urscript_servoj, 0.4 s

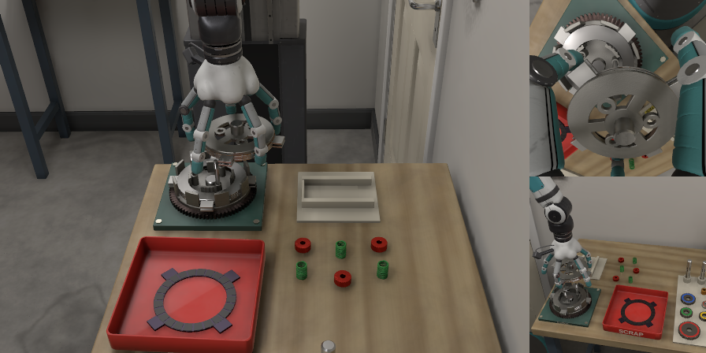R joints -4 28 126 1 26 -76, 475 32 976, 0 1 -100, 19 98 1, 132, tips 0 -71 147, 90 -30 145, 45 62 148, -44 61 147, -90 -29 145. Torso joints 816. Base. Camera 1372 173 1562, -80 -8 -59, -7 100 -5
servoj([-0.0681, 0.4952, 2.1914, 0.0222, 0.4541, -1.3284])
rq_move(42)
set_thumb([0.000, -0.071, 0.147])
set_index([0.090, -0.030, 0.145])
set_middle([0.045, 0.062, 0.148])
set_ring([-0.044, 0.061, 0.147])
set_little([-0.090, -0.029, 0.145])
set_torso([0.816])
set_base([0.000, 0.000, 0.0000])

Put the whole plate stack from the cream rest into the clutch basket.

servoj([0.0381, 0.5160, 2.1806, 0.0045, 0.4477, -1.6083])
rq_move(66)
set_thumb([0.000, -0.059, 0.148])
set_index([0.089, -0.029, 0.145])
set_middle([0.039, 0.054, 0.149])
set_ring([-0.038, 0.051, 0.148])
set_little([-0.089, -0.028, 0.145])
